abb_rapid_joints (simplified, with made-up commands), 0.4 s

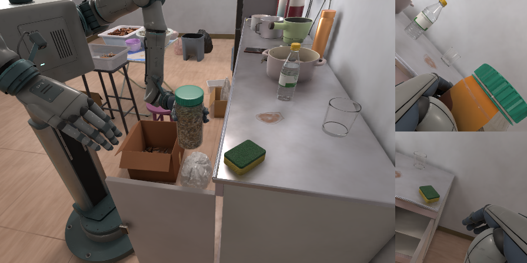R joints 130 66 57 114 -69 -58 57, 546 -168 1045, -4 27 -96, 98 18 1, 93, tips 15 -10 122, 21 104 119, 4 105 123, -12 105 119, -29 101 98. L joints 115 9 7 118 -46 109 44, 573 135 919, 73 -69 -1, -69 -73 1, 81, tips 13 6 122, 20 -94 122, 3 -87 124, -13 -89 120, -28 -102 98. Torso joints 794. Camera 940 -356 1317, -46 65 -60, 83 56 -3
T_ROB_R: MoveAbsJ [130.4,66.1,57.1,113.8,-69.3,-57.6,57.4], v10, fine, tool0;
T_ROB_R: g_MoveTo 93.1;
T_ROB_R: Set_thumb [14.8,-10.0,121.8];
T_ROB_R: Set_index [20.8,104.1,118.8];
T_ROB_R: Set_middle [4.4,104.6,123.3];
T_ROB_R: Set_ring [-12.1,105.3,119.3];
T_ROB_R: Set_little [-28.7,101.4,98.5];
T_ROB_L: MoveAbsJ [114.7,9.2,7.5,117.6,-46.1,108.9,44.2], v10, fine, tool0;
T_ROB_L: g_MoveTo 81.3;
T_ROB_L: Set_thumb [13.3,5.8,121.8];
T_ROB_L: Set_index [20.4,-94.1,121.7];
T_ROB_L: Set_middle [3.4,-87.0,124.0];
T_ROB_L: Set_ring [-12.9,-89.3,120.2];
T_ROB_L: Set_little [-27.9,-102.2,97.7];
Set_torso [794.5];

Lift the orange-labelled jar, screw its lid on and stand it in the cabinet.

T_ROB_R: MoveAbsJ [119.7,67.0,60.7,104.0,-53.4,-51.2,22.7], v150, fine, tool0;
T_ROB_R: Set_thumb [14.3,-9.8,122.3];
T_ROB_R: Set_index [21.4,104.7,119.0];
T_ROB_R: Set_middle [4.4,104.8,123.3];
T_ROB_R: Set_little [-28.8,101.5,98.3];
T_ROB_L: MoveAbsJ [114.7,9.4,7.5,117.4,-45.4,108.5,44.1], v20, fine, tool0;
T_ROB_L: g_MoveTo 66.2;
T_ROB_L: Set_thumb [15.3,-39.1,118.8];
T_ROB_L: Set_index [20.2,-77.5,123.6];
T_ROB_L: Set_middle [4.0,-66.9,120.9];
T_ROB_L: Set_ring [-12.8,-83.6,120.4];
T_ROB_L: Set_little [-27.8,-102.2,97.8];
